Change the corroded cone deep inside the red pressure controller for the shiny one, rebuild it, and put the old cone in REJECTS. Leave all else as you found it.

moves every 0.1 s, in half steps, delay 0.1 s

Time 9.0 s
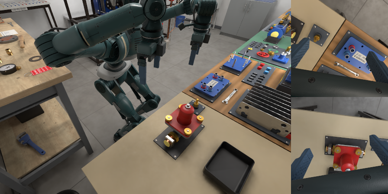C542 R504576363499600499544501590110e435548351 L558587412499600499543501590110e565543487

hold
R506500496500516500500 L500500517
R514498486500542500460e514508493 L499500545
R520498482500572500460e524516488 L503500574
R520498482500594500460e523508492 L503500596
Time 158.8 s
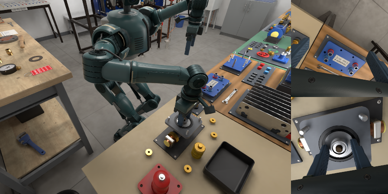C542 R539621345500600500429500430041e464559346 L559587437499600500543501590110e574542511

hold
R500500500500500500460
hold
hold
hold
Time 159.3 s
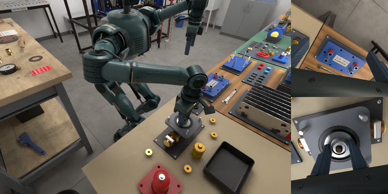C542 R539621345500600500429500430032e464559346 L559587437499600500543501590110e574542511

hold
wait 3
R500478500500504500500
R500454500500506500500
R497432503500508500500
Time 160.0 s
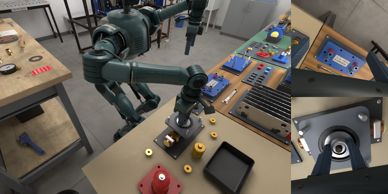C542 R539620345500600500428500430031e464559346 L559587437499600500543501590110e574542511

R488428508500508500500
R461452523500510500500
R430488541502510501500e435506496
R415524550502510501500e422522495
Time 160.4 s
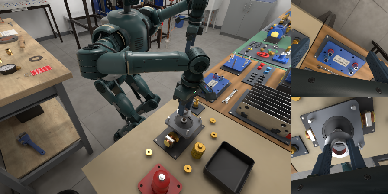C542 R536607347501600500424500435031e460556346 L559587437499600500543501590110e574542511

R417544553502510501500
R428566545502510501500
R440586537502510501500
R458598524502510501500
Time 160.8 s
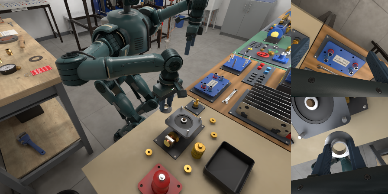C542 R519615357501600500419501441031e444562346 L559587437499600499543501590110e574542511

R474600516500510500500
R487588510500510500500
R493572506500510500500
R497548501500508500500
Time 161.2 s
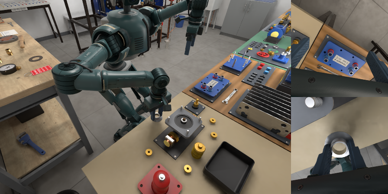C542 R513635361500600501415501447031e440569346 L559587437499600500543501590110e574542511

R498530499500506500500
R500512500500504500500
hold
hold
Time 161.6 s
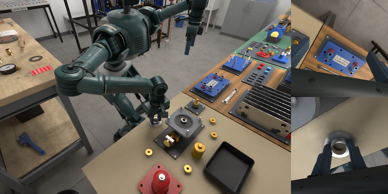C542 R512642361500600500413500451031e441570345 L559587437499600500543501590110e574542511

R500502500
R500504500
hold
hold
R500506500500500500510
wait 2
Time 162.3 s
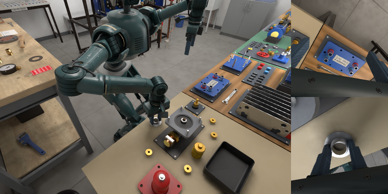C542 R513643361500600500413500451037e441570345 L559587437499600499543501590110e574542511

hold
R501490498500498500500
R501466498500494500500
R509434495500492500495
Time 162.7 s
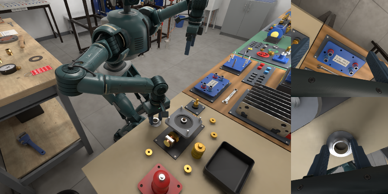C542 R513641361500600500413500450041e441570345 L559587437499600500543501590110e574542511

R517412490500488500500
R532406480500486500500
R546408471500486500500
R559418465500488500500
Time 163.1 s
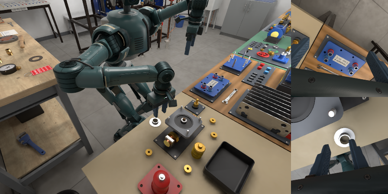C542 R517623358500600500418500443036e442567345 L559587437499600500543501590110e574542511

R568428458500488500500
R574446454500486500500e571458505
R582468451498486499500
R567496460498488499500
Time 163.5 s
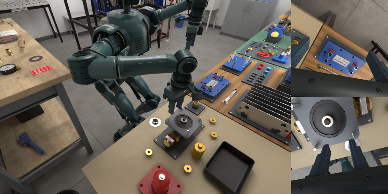C542 R532609349500600501424501435036e455559345 L559587437499600500543501590110e574542511

R539528477498490499500
R514536491498492499500
R503522497
hold
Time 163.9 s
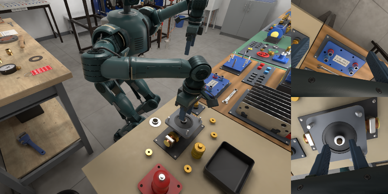C542 R539613345500600500428500430036e464558346 L559587437499600500543501590110e574542511

hold
hold
R498516499
R498528499
R498534499
